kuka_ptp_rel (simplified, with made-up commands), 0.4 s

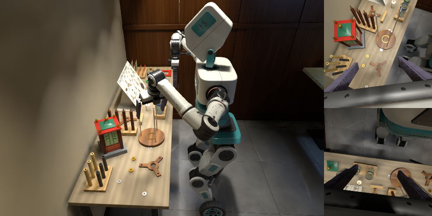R joints 122 45 -83 129 -54 97 -90, 274 -149 331, 0 0 -100, 3 100 0, 128. L joints 117 72 -82 109 -63 97 -15, 404 284 376, 18 -32 -93, -87 -50 0, 128. Torso joints 341. Base. Camera 278 1254 1060, 6 -83 -56, -100 -5 -3

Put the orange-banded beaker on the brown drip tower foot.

R: PTP_REL {A1 -6.17, A2 11.44, A3 -5.42, A4 1.17, A5 -10.50, A6 0.43, A7 0.44}
R: GRIP(79.5)
L: PTP_REL {A1 -0.02, A2 0.14, A3 0.01, A4 0.01, A5 0.01, A6 0.00, A7 -0.12}
SET_base({forward 0.3, left 0.0, turn_left -0.02})
